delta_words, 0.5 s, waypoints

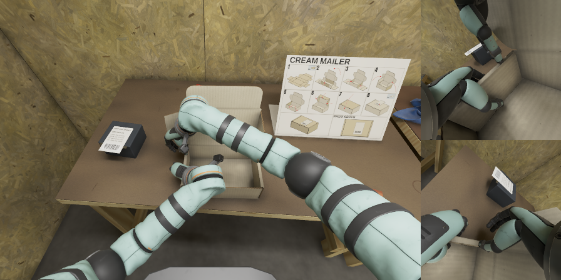R -101 526 389, 16 99 -5, -87 16 47, 30, tips 12 18 104, 17 60 105, 3 60 105. L -90 584 338, 0 93 36, 92 13 -36, 12, tips 14 -19 105, 18 -49 103, 4 -38 104. Base. Head 0 45. Camera 1393, 0 77 64, 100 0 0

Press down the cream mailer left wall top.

R right 5 up 2 away 1 tipleft 1 close 6t504505500m500500500 L right 1 away 3 tipaway 0 open 19t499501500i500489502m500477501
